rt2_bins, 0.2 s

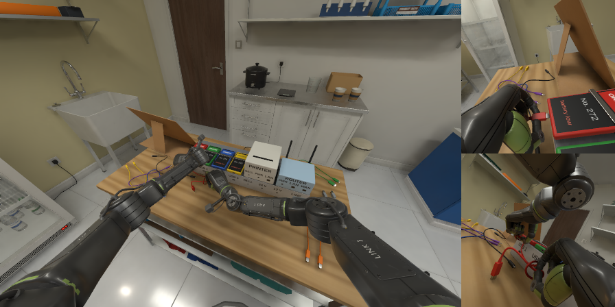R 600 152 55, 51 51 -69, 62 34 71, 0, tips 19 40 105, 20 49 106, 7 45 62, -10 43 56, -22 42 51. L 686 280 74, 48 6 -87, -7 -99 -11, 0, tips 14 -37 104, 18 -57 109, 6 -45 62, -10 -43 56, -22 -41 51. Base. Head 4 39. Camera 110 7 628, 77 5 -63, 7 -100 0

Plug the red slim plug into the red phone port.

0 128 128 128 128 128 128 255 128 128 128 128 128 128 128 128 128 128 128 128 128 128 128 129 128 127 128 128 128 255 128 128 128 128 128 128 128 128 128 128 128 128 128 128 128 128 128 128 128 128
